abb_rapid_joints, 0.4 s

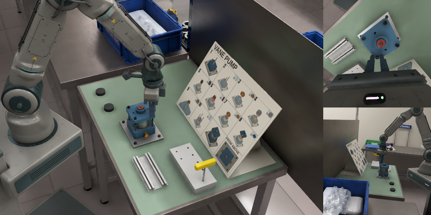R joints 45 22 6 122 -4 37 -160, 379 -264 118, 0 0 -100, 83 56 0, 15. Torso joints 509. Base. Camera -439 -954 1047, 60 47 -65, 63 -78 1
MoveAbsJ [45.1,21.6,6.4,121.7,-4.2,36.9,-160.2], vmax, fine, tool0;
g_MoveTo 15.2;
Set_torso [509.2];
Set_base [0.0,0.0,0.0];

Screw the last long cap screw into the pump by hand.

MoveAbsJ [44.8,21.6,6.2,121.7,-4.0,36.8,-159.5], vmax, fine, tool0;
g_MoveTo 8.2;
